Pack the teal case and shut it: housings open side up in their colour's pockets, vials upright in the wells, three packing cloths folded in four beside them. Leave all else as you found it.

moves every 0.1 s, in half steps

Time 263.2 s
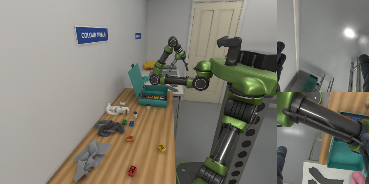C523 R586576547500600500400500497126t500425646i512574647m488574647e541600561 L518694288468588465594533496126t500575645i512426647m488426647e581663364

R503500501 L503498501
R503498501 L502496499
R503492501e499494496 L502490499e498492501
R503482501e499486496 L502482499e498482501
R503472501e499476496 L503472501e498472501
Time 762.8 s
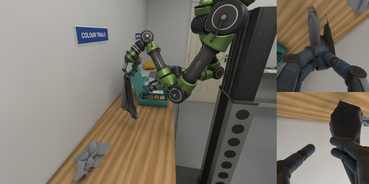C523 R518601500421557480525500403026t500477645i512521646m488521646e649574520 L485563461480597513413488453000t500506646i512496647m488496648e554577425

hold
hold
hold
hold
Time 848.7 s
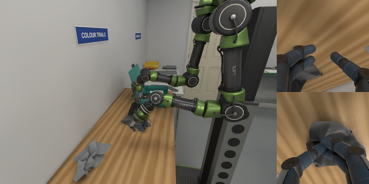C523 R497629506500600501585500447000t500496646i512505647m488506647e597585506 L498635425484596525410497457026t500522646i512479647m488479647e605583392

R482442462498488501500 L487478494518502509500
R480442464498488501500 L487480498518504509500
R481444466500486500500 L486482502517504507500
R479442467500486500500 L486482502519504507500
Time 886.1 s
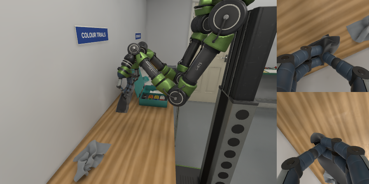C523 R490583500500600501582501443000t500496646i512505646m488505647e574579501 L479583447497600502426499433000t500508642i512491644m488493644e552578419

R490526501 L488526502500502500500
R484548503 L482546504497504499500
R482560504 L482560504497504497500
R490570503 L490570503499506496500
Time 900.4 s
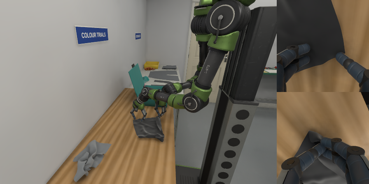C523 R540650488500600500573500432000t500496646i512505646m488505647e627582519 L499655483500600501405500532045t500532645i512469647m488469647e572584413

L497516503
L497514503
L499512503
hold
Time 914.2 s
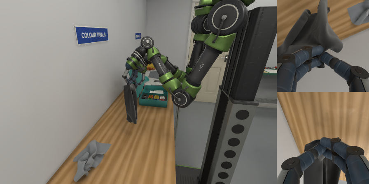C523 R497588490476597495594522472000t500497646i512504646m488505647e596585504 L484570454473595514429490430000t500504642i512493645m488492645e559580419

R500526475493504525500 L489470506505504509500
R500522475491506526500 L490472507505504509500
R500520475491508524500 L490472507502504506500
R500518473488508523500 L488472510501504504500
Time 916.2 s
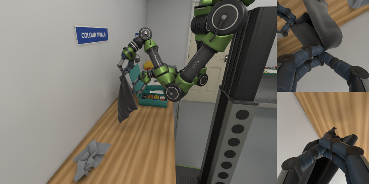C523 R493596476440579484575547454000t500497646i512502645m488505647e615585510 L477557460467593518425486435000t500504642i512493645m488492645e550575427

L503498497
hold
hold
Rt500522487
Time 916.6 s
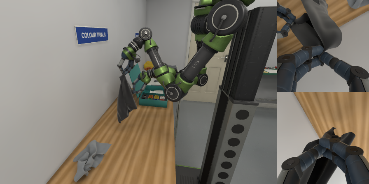C523 R493596476440579484575547454000t500497646i512502645m488505647e615585510 L477557459467593518425486435000t500504642i512493645m488492645e550575426

Rt500517490i500491495m500487493
Rt500501496i500503499m500499497
Rt500487499i500514501m500511499
Rt500483500i500517501m500513500
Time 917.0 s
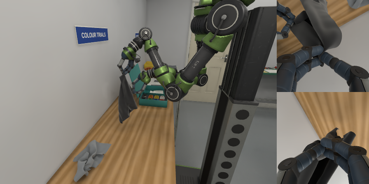C523 R493596476441579484575547454000t500492644i512508645m488509646e615585510 L477557459467593518425486435000t500504642i512493645m488492645e550575426

Rt500481502i500516502m500514501
Rt500490501i500508501m500508501
Rt500497500m500503500
Rt500501500
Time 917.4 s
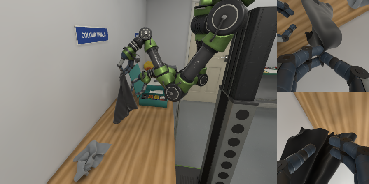C523 R493596476441579484575547454024t500479645i512519647m488520647e615585510 L477557459467593518425486435000t500504642i512493645m488492645e550575426

hold
hold
hold
hold
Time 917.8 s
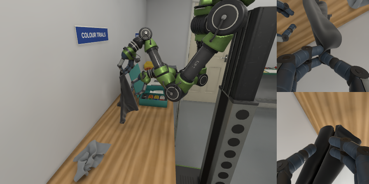C523 R493596476441579484575547454022t500480645i512519647m488519646e615585510 L477557459467593518425486435000t500504642i512493645m488492645e550575426

R509496503496504501500
R519494508490510503500
R533492517483518505500
R541492523479522507500
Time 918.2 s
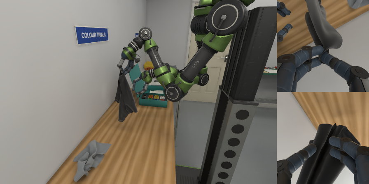C523 R496595478438577483571546446022t500480645i512519647m488519646e618584512 L477557459467593518425486435000t500504642i512493645m488492645e550575426

R546494525475524508500
R545494523475526508500
R540500519473526507500 L502498499
R534506514472524505500
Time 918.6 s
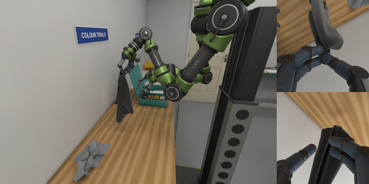C523 R503595482432571481560539430022t500480645i512519647m488519646e626583516 L477557460467593518425486435000t500504642i512493645m488492645e550575426

R526512510470522503500
R521516506472522503500
R518520503470522503500
R517522501471522501500
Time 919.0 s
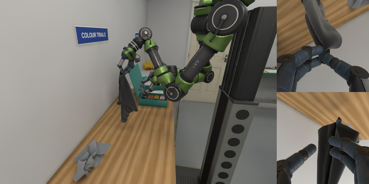C523 R506597483428566478549526417022t500480645i512519647m488519646e630581519 L477557460467593518425486435000t500504642i512493645m488492645e550575426

R517522501469522501500
R517522501469522501500
R518522503469522501500
R518522503471522501500
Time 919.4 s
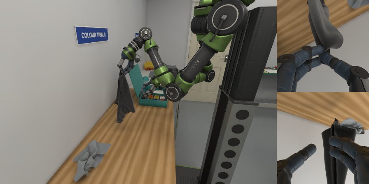C523 R509601483425561476539512409022t500480645i512519647m488519646e633581521 L477557460467593518425486435000t500504642i512493645m488492645e550575427

R515518501475518502500
R512514498482514502500
R508508498490508501500
hold
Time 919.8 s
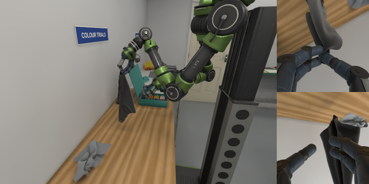C523 R510603483422557476530501405022t500480645i512519647m488519646e634580522 L477557460467593518425486435000t500504642i512493645m488492645e550575427

hold
hold
hold
hold
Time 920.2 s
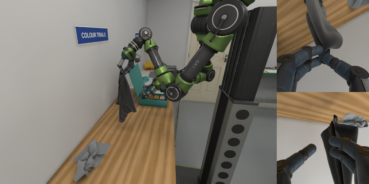C523 R511604483422558476530501404022t500480645i512519647m488519646e634580522 L477557460467593518425486435000t500504642i512493645m488492645e550575427

hold
hold
hold
hold
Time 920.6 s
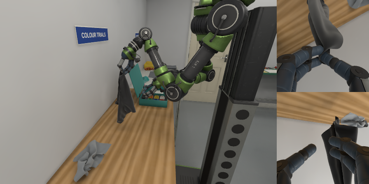C523 R511604483422558476530501405022t500480645i512519647m488519646e634580522 L477557460467593518425486435000t500504642i512493645m488492645e550575427

hold
hold
hold
hold
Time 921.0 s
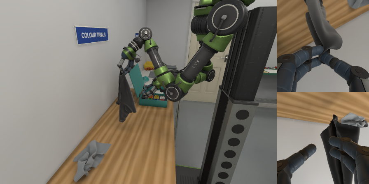C523 R511604483422558476530501405022t500480645i512519647m488519646e634580522 L477557460467593518425486435000t500504642i512493645m488492645e550575427

hold
hold
hold
hold
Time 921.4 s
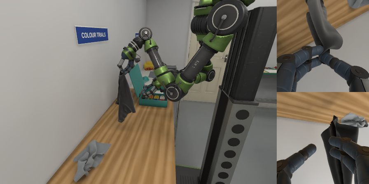C523 R511604483422558476530501405022t500480645i512519647m488519646e634580522 L477557460467593518425486435000t500504642i512493645m488492645e550575427

hold
hold
hold
hold
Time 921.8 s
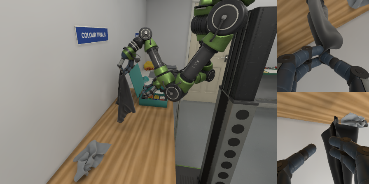C523 R511604483422558476530501405022t500480645i512519647m488519646e634580522 L477557460467593518425486435000t500504642i512493645m488492645e550575427

hold
hold
hold
hold
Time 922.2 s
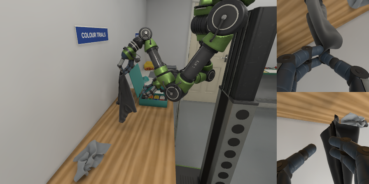C523 R511604483422558476530501405022t500480645i512519647m488519646e634580522 L477557460467593518425486435000t500504642i512493645m488492645e550575427

hold
hold
hold
hold
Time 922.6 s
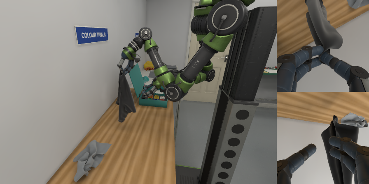C523 R511604483422558476530501405022t500480645i512519647m488519646e634580522 L477557460467593518425486435000t500504642i512493645m488492645e550575427

hold
hold
hold
hold
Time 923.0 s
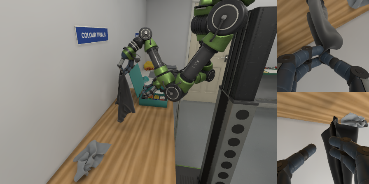C523 R511604483422558476530501405022t500480645i512519647m488519646e634580522 L477557460467593518425486435000t500504642i512493645m488492645e550575427

hold
hold
hold
hold
hold
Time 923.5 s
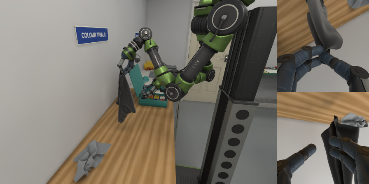C523 R511604483422558476530501405022t500480645i512519647m488519646e634580522 L477557460467593518425486435000t500504642i512493645m488492645e550575427

hold
hold
hold
hold
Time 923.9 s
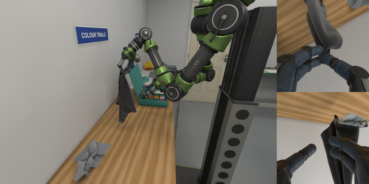C523 R511604483422558476530501405022t500480645i512519647m488519646e634580522 L477557460467593518425486435000t500504642i512493645m488492645e550575427

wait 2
R503500501500498500500 L501498497499504498500
R501500504498494501500 L501498497497508497500
R501502508498490501500 L501498496492514496500
R497502511500484500500 L500500494489518493500
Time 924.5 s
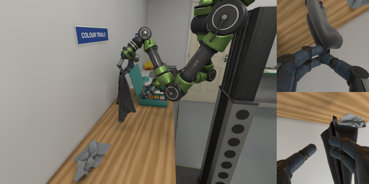C523 R510604484423557473533500406022t500480645i512519647m488519646e636579522 L477557459470594517422486439000t500504642i512493645m488492645e549574427

R495502512500482500500 L500500494489522493500
R495502512500482500500 L499500492489522491500
R495504512500482500500 L499498492489522493500
R494504513500482500500 L499498492489522493500
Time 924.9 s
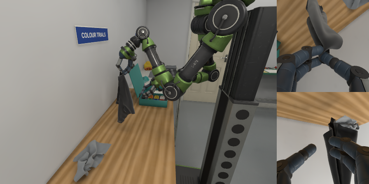C523 R509605486427558464544500410022t500480645i512519647m488519646e639579518 L477557458476596514414486451000t500504642i512493645m488492645e547574427

R491504511500482500500 L500498494489522493500
R491502511500482500500 L500500494489524491500
R488502510500482500500 L499500492489522491500
R488502510500482500500 L499498492489522491500
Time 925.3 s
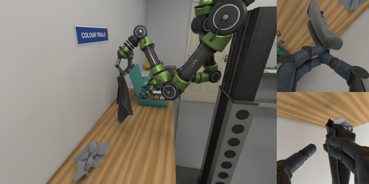C523 R508605488431558457552499415022t500480645i512519647m488519646e640579513 L476557457482598511408488462000t500504642i512493645m488492645e545573427

R488504508500482500500 L499498492489522493500
R488504508500482500500 L499498492489522493500
R486504509501482502500 L500498494492524496500
R486502509501480502500 L501498491494524500500
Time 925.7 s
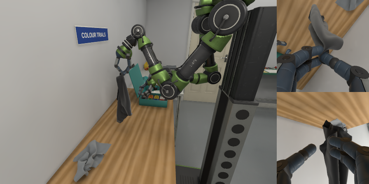C523 R505606490436558450561499421022t500480645i512519647m488519646e638580509 L476557456488599507404490476000t500504642i512493645m488492645e543572427

R483504507500480500500 L501498491497526503500
R482502508500478500500 L501500491497526505500
R477502507500478500500 L501498491499526504500
R475504508500478500500 L499498492497526505500
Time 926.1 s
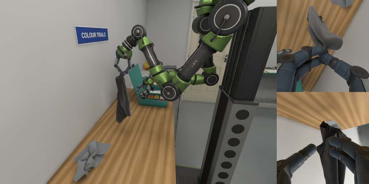C523 R501607491443558441572499430022t500480645i512519647m488519646e633582505 L476557455487599507401487493000t500504642i512493645m488492645e544573424

R473504507500480500500 L499498492497526505500
R472504505501480502500 L501500489497526503500
R472504505500480500500 L501498489497526503500
R472502505500480500500 L501498489497526503500
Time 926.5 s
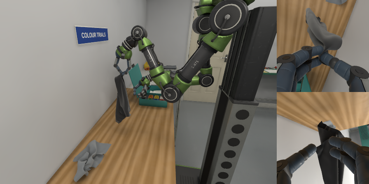C523 R496608492451558435579499439022t500480645i512519647m488519646e624584504 L475557453486599507401485509000t500504642i512493645m488492645e545574422

R474500504500482500500 L501498491499522504500
R480500502501486502500 L502498493499516504500
L503498495501510502500
hold
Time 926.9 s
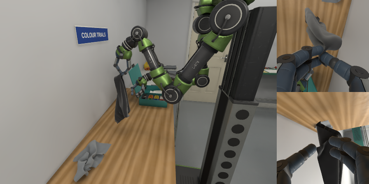C523 R493608493455557431584500445022t500480645i512519647m488519646e618585505 L475557453484598508403483517000t500504642i512493645m488492645e545575420

R502500499
hold
hold
L502500499
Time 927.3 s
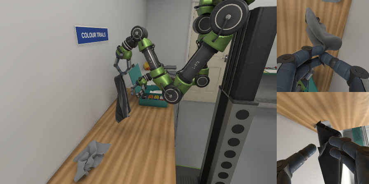C523 R493609493455557431584500445022t500480645i512519647m488519646e617585505 L475557452485599508403484518000t500504642i512493645m488492645e545575420

hold
hold
L502500499
hold
hold
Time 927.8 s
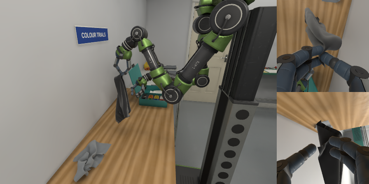C523 R493609493455557431584500445022t500480645i512519647m488519646e617585505 L475557453485599508403484518000t500504642i512493645m488492645e545575420

hold
hold
hold
hold
